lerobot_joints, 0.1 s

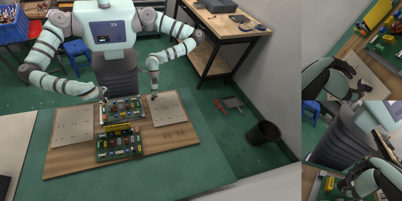R joints 64 43 -64 98 141 -103 -55, 363 -86 106, 1 1 -100, -86 51 0, 17, tips 13 23 104, 20 53 105, 5 54 105. L joints 57 72 -82 140 49 -89 121, 364 207 80, 0 1 -100, -100 0 0, 33, tips 13 -16 104, 20 -62 105, 5 -62 105. Torso joints 313. Base. Camera 897 32 757, -57 17 -80, 23 97 5
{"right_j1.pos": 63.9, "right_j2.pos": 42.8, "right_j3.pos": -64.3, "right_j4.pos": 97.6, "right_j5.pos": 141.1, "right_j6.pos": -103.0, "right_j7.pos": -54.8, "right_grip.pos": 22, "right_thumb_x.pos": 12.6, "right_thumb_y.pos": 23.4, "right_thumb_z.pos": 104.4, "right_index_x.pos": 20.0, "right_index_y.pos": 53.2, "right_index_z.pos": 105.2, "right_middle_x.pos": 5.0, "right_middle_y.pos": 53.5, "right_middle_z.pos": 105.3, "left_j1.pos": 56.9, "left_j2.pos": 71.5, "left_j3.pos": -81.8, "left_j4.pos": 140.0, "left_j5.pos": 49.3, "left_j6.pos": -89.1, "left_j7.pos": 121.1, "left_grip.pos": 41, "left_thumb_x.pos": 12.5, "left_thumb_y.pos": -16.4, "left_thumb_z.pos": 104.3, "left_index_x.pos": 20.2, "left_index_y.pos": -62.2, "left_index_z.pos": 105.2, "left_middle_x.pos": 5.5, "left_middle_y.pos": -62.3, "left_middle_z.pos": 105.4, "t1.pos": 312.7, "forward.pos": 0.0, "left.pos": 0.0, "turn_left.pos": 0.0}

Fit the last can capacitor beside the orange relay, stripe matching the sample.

{"right_j1.pos": 66.3, "right_j2.pos": 38.7, "right_j3.pos": -66.8, "right_j4.pos": 95.3, "right_j5.pos": 144.1, "right_j6.pos": -109.9, "right_j7.pos": -59.9, "right_grip.pos": 3, "right_thumb_x.pos": 13.3, "right_thumb_y.pos": 34.5, "right_thumb_z.pos": 101.8, "right_index_x.pos": 19.0, "right_index_y.pos": 47.3, "right_index_z.pos": 103.3, "right_middle_x.pos": 4.9, "right_middle_y.pos": 48.6, "right_middle_z.pos": 103.4, "left_j1.pos": 57.0, "left_j2.pos": 71.5, "left_j3.pos": -81.8, "left_j4.pos": 140.0, "left_j5.pos": 49.4, "left_j6.pos": -89.2, "left_j7.pos": 121.1, "left_grip.pos": 41, "left_thumb_x.pos": 12.6, "left_thumb_y.pos": -16.0, "left_thumb_z.pos": 104.4, "left_index_x.pos": 20.2, "left_index_y.pos": -62.9, "left_index_z.pos": 105.3, "left_middle_x.pos": 5.5, "left_middle_y.pos": -62.4, "left_middle_z.pos": 105.4, "t1.pos": 312.8, "forward.pos": 0.0, "left.pos": 0.0, "turn_left.pos": 0.0}
